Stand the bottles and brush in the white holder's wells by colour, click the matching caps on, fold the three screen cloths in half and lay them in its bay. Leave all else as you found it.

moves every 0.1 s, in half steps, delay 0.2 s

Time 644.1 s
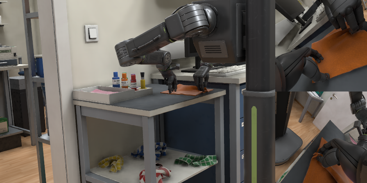C509 R579567687501600500431501427000t515538601i519551605m505547603r492536547l482535542e662497712 L541567693500600501463501407043t513489604i520432606m505434605r492466556l482467550e492514608

L497502472500482500500t500503500i500503499
L497502474500484500500
L498504476500486500500
L498502480498488500500t501503500i500501500
L499502484498490500500i501500500m501502499
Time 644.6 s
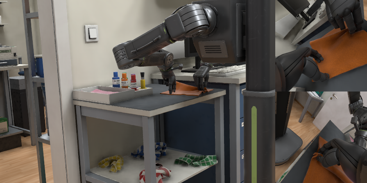C509 R579567687501600500431501427000t515538601i519551605m505547603r492536547l482535542e662497712 L541567688500600501475501403043t512489605i520434605m505432606r492466556l482467550e490517604

L500502488
L498502490500496500500t502504499i500499500
hold
hold
Lt501503500
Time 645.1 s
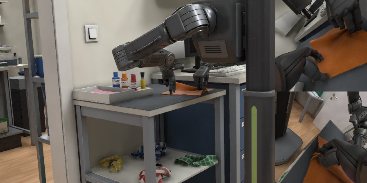C509 R579567687501600500431501427000t515538601i519551605m505547603r492536547l482535542e662497712 L541567686500600500479500402044t513490604i520432605m506432605r492466556l482467550e490517603

Lm499501500
Lt500501500
hold
Lt500500501
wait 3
L499500496500498500500t500499500
Li500502501
L500502492500496500500
L500502488500492500500
L501502484500490500500
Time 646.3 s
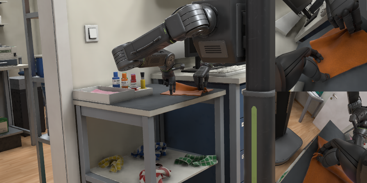C509 R579567687501600500431501427000t515538601i519551605m505547603r492536547l482535542e662497712 L541567686500600500480500402045t513490605i520432606m505432605r492466556l482467550e490518603

L500500480500488500500m500501501
L502502477500486500500
L501502475498484500500t501502500i500504499
L503502473498482500500
L503502473498482500500
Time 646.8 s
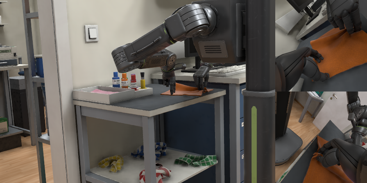C509 R579566687501600500431501427000t515538601i519551605m505547603r492536547l482535542e662497712 L541567683500600501487501401044t512488605i520431606m505432606r492466556l482467550e490520601

L503502473500482500500m501502499
L503502473500482500500t500502500
L503502475500484500500
L504502477498484500500i499500500
L504502479498486500500
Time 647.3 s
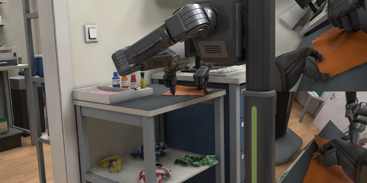C509 R579567687501600500431501427000t515538601i519551605m505547603r492536547l482535542e662497712 L542567678500600501500501400043t513488605i520434605m506432605r492466556l482467550e490522598

L505500481500488500500t500503500
L503502485500492500500m499502500
L502502489i500501500
hold
hold
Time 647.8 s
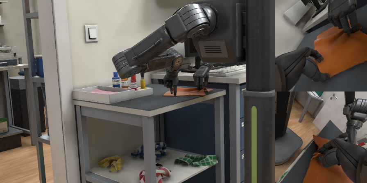C509 R579566687501600500431501427000t515538601i519551605m505547604r492536547l482535542e662497712 L542567675500600501508501400044t513489604i519433605m506432605r492466556l482467550e491524597

hold
L499494496t501503500i500500499m500501500
L499488496t501504500i500499500m500499500
L500476498t500505500i500498500e490476510
L500466502500502500500t500503500i500497501m500497500e485458519
L497466519500508500500t499500500e486452525
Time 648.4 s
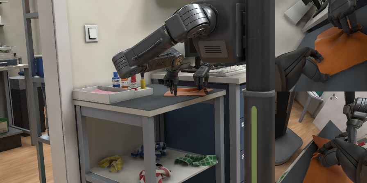C509 R579567687501600500431501427000t515538601i519551605m505547603r492536547l482535542e662497712 L542566675500600500508500400048t513492605i520432605m505432605r492466556l482467550e490523598

L496472533500516500500i500498500m500497500
L495482548500522500500
L493490552500526500500t500501500i500498500m500498500
L494494554500528500500t500501500i500499500
L492496554500528500500t500502500i500498500m500498500
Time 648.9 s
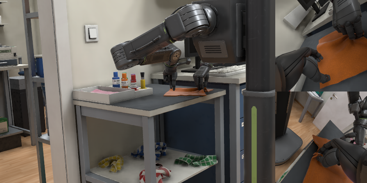C509 R579566687501600501431501427000t515538601i519551605m505547603r492536547l482535542e662497712 L542561682500600500497500400051t512493605i520429605m505429605r492466556l482467550e489515603

L492494556502526500500t500501500i500499500m500499500
L492496554502526500500t500501500m500499500
L493496550502524500500m500499500
L496498542502520500500t500501500i500499500
L496504533502516500500
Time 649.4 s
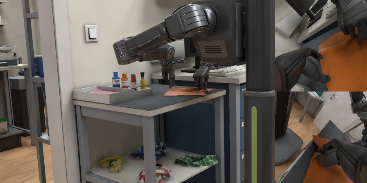C509 R579566687501600501431501427000t515538601i519551605m505547603r492536547l482535542e662497712 L540561694500600499478499402054t512494605i520427606m505427605r492466556l482467550e491511610

L496512523500512500500
L498514513
L499514504
hold
hold
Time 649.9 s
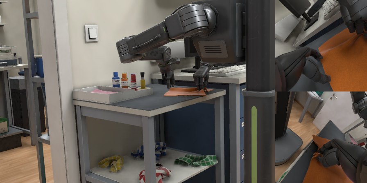C509 R579566687501600500431501427000t515538601i519551605m505547603r492536547l482535542e662497712 L539563699500600499470499405055t512495605i520426606m505427605r492466556l482467550e494511613

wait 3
L502500498
L504502497
L506506499502502500500
L508508499
L508510500
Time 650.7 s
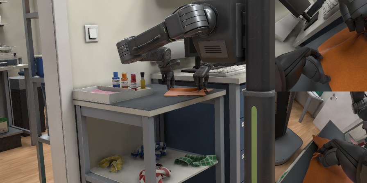C509 R579566687501600500431501427000t515538601i519551605m505547603r492536547l482535542e662497712 L540564699500600499470499405055t512495605i520426606m505427605r492466556l482467550e494512613

L506510499
L504512499
L502514498
L502514498
L502514498
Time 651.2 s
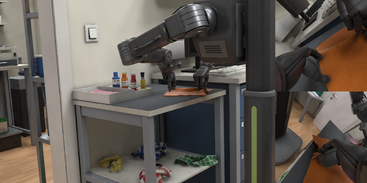C509 R579566687501600500431501427000t515538601i519551605m505547603r492536547l482535542e662497712 L541566699500600500469500405055t512495605i520426606m505427605r492466556l482467550e495514613

L502512498
L502510498
L500498498t501500500
hold
hold
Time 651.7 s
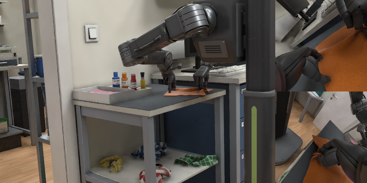C509 R579566687501600501431501427000t515538601i519551605m505547603r492536547l482535542e662497712 L541568700500600500469500405056t512495604i519427605m505427605r492466556l482467550e495514614

Li501499500m500499500
Lt501499500
Lm500498500
L501500496
L501502496
L501504496
L502504498m500499501
L502504498t501497500i500503500m500502501
Lt501488500i499505500m500506500r500500499
Lt502472496i499513499m500513498r500500498l501500498
Lt503461490i499520498m500519496
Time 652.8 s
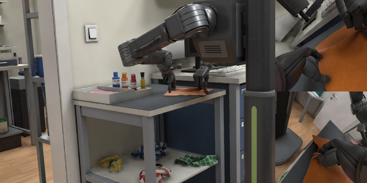C509 R579566687501600501431501427000t515538601i519551605m505547603r492536547l482535542e662497712 L541567699500600500469500405055t512495604i520427605m505427605r492466556l482467550e495514613

L499506496t504460485i499522496m500522494r500500497
Lt502478491i499517496m500515496l501500498
Lt500498501i499510498m500508500r500500498
Lt499505504i500506500m500503501r500500498l500500498
L499504496t498508504i500504500m500502501r500500498l500500498
